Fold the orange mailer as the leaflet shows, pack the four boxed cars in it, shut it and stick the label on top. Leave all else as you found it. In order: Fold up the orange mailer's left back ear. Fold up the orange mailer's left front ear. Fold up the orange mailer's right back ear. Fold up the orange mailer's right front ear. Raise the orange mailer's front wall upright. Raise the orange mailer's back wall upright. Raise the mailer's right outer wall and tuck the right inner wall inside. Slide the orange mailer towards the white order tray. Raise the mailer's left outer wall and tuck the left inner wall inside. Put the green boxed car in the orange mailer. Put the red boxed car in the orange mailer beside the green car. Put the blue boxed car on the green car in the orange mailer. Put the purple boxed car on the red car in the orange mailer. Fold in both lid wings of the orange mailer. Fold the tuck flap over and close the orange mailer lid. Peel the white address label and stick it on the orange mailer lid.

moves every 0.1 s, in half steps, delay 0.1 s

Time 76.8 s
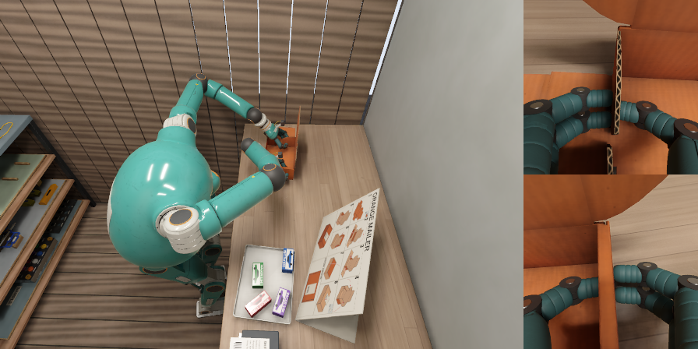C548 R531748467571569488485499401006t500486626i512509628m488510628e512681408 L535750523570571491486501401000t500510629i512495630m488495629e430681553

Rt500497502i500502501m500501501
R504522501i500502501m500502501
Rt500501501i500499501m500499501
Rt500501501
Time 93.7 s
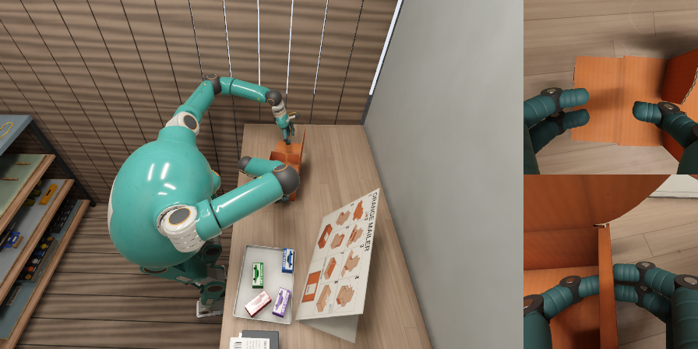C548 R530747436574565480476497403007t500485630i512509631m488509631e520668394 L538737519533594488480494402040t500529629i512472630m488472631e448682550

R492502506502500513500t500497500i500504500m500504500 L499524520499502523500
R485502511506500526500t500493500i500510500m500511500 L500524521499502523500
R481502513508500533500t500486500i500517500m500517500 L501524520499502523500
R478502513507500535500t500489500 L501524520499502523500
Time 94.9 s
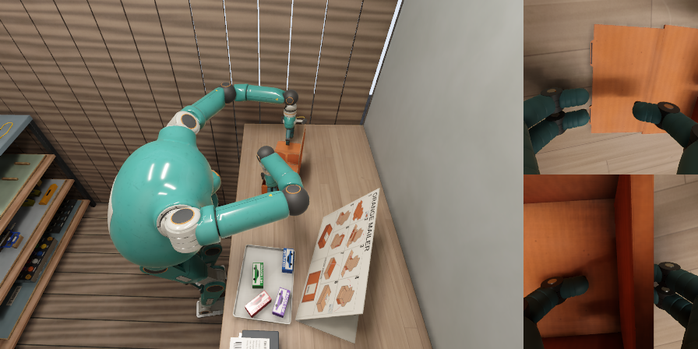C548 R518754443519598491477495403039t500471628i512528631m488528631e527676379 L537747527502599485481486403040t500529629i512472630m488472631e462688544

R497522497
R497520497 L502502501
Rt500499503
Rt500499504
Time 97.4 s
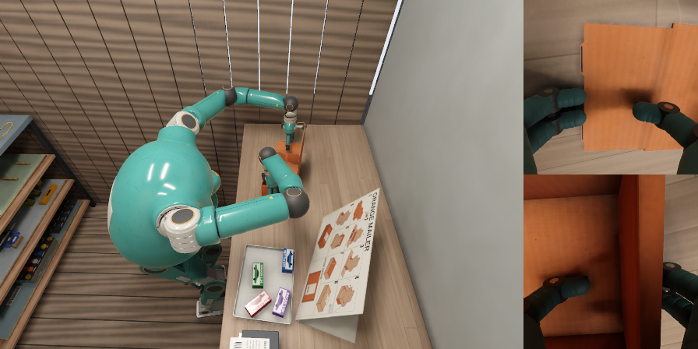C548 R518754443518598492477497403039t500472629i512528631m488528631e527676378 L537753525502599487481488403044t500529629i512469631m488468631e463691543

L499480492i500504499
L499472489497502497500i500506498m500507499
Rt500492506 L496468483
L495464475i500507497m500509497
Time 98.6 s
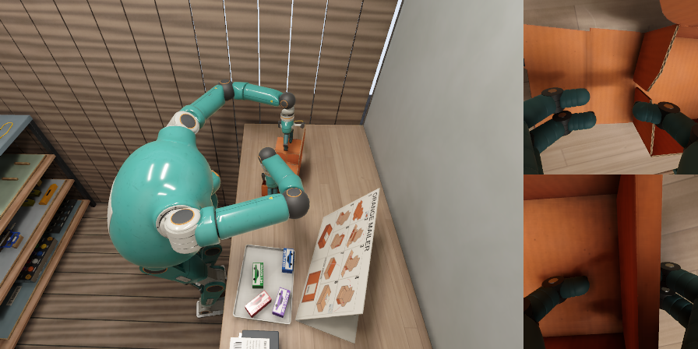C548 R518754443518598493477497403039t500471629i512528630m488527631e527676378 L533738508506599486479487403035t500529629i512473630m488481627e461684545

L516510574494500500500m500491503
Rm500501500 L515524568492500501500
Rt500491506 L516536558489500501500
L510548538489502501500
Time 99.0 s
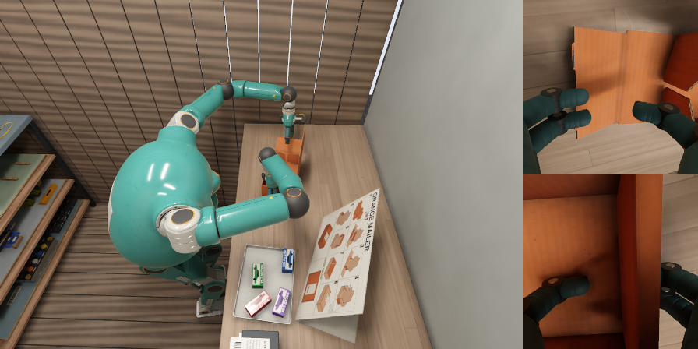C548 R518754443518598493477497403040t500471629i512528631m488528630e527676378 L537742524505598480480481404040t500529629i512472630m488473630e460686545

L504552511492502501500
L497546479494500500500
L490532447
L487518436497500495500
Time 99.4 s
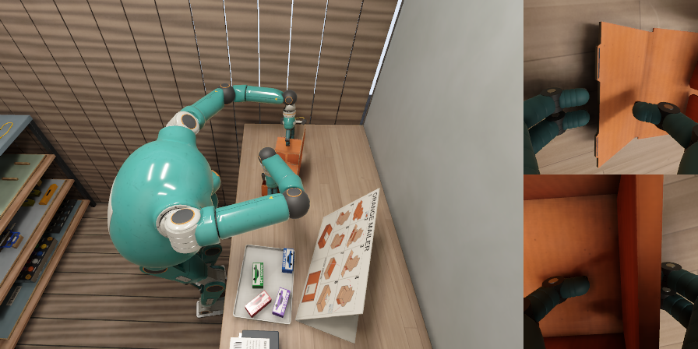C548 R518754443518598493477497403040t500471629i512528631m488528630e527676378 L536750522504597475479476405040t500529629i512472630m488472630e460691544

Rm500500501 L488508440492500493500
L492496454487500494500
L498480469481502494500
L499468470475504495500i500505499
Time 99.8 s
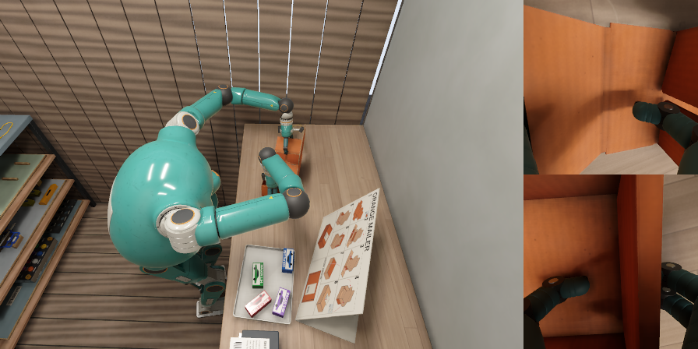C548 R518754443518598493477497403039t500472629i512528631m488528630e527676378 L534750511509595469478471407044t500529629i512467632m488469631e457692546

L500458476475504492500i500505499m500504500
L499454473482504490500i500505499
L499454462493502486500i500506499m500504500
L499460449509498484500m500505500
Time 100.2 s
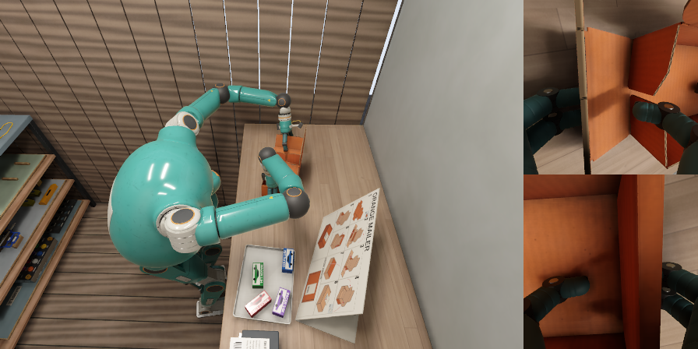C548 R518754443518598492477497403039t500472629i512529631m488528631e527676378 L534741505514589456473461412042t500529629i512470631m488470631e453689548

L498468441523492483500i500505499m500504499
L498476438530490484500
L497482436530490484500
Rt500490505 L498488451523492488500i500501500
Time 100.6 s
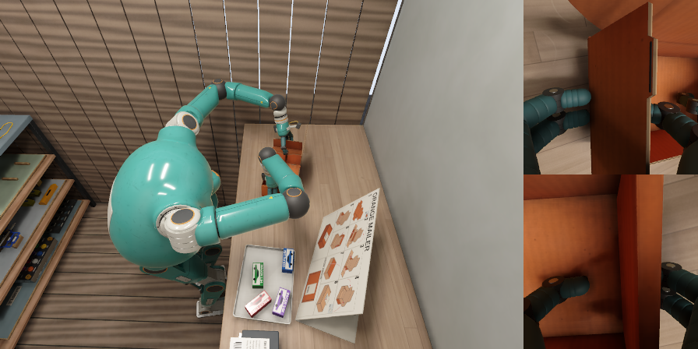C548 R518754443518598493477497403040t500471629i512529631m488528631e527676378 L533734493528592473474480405039t500529629i512475630m488473630e455685547

L500494479510494495500i500498501
L501500496i500497501
hold
Rm500501501
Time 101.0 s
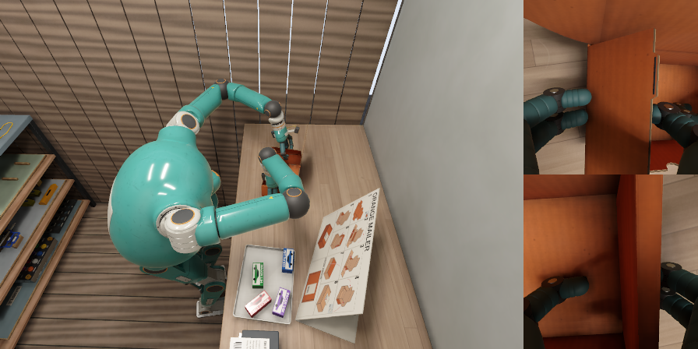C548 R518754443518598492477497403040t500471629i512529631m488528630e527676378 L533733488533592481477488403040t500529629i512473631m488471631e457685546

L504502514503500500500t500503500i500496500m500501499
L510500540508498499500
L512496563513494500500m500499499
Rt500492505 L512492571515494505500
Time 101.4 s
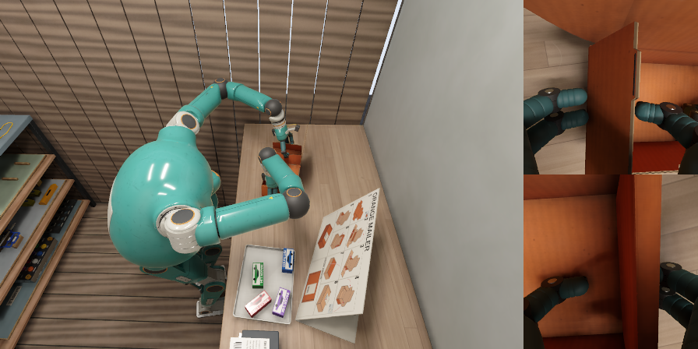C548 R518754443518598493477497403040t500471628i512529631m488527630e527676378 L535732496534593487479494402044t500532629i512470631m488471630e455683547

L512482569510498506500m500499500
Rm500502501 L510470562503500505500m500499500
L508456555497500503500m500499501
Rt500492506 L508448546493502502500
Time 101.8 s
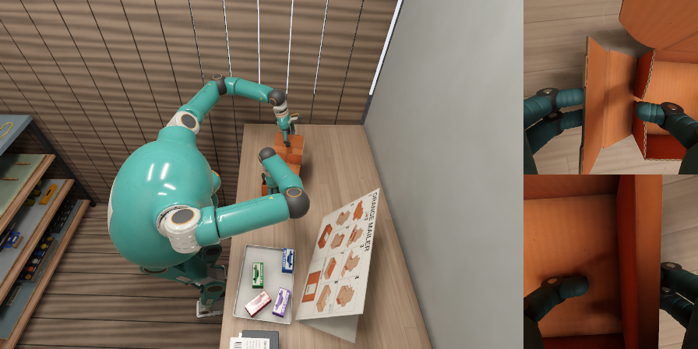C548 R518754443518598492477497403040t500471628i512529631m488528630e527676378 L537726509530595491480497402046t500532629i512469631m488470630e453679548

Rm500502502 L511460554487504502500
L519490577480508504500
L523520583475510505500
L524538571472510502500e507522498
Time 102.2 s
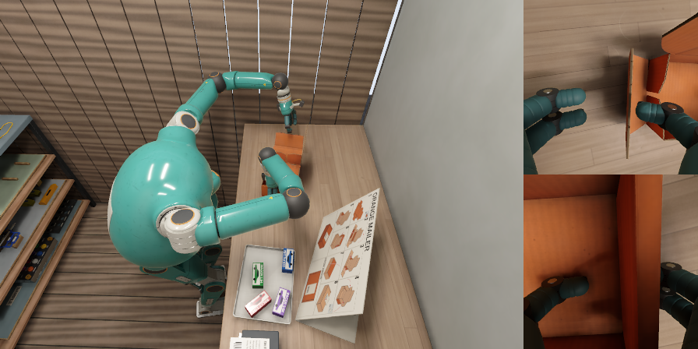C548 R518754443518598492477497403040t500471628i512529631m488528630e527676378 L540722524526593476475483405046t500532629i512469631m488469631e452679549

L517554538470508501500
L512568505471508496500
L505560473478508495500
L500532448490504494500
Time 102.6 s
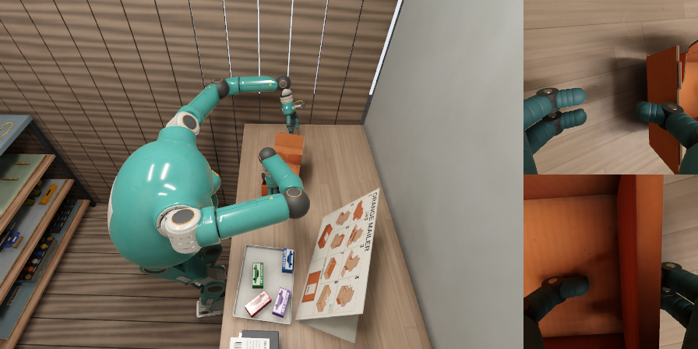C548 R518754443518598492477497403040t500471629i512529631m488528630e527677378 L542735525525586456469464412046t500532629i512469631m488469631e453687548

L498508435497500492500
Rm500502502 L496500434499498489500
L498500432499498489500
L499502436499498492500t500500501
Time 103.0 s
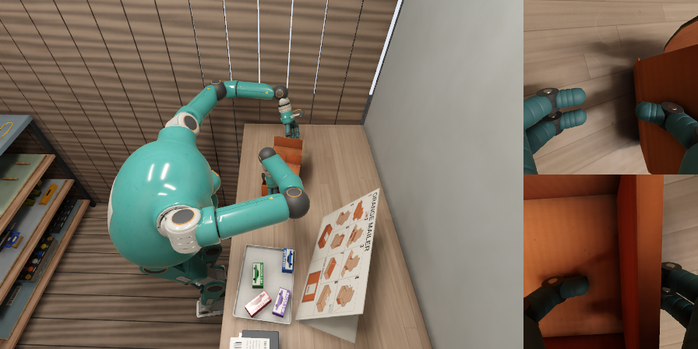C548 R518754443518598492477497403040t500471629i512529631m488528630e527677378 L541735510532583455466465413046t500532629i512469631m488469631e450687549

L501502440501500490500
Rt500492505 L501502443499500489500
L502504446499498489500
L502508449499498492500
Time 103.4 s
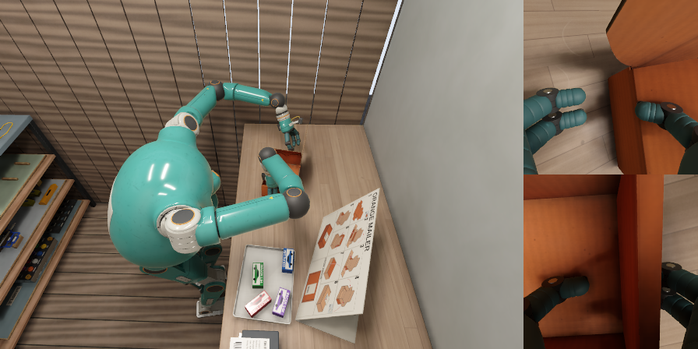C548 R518754443518598492477497403040t500471629i512529631m488528630e527677378 L542735497539580455464468412045t500531629i512469631m488469631e449688549

L501512453501500493500
L501520456500500494500t500503501
L500528466501498496500t500504502
L500534484504496498500t500504502
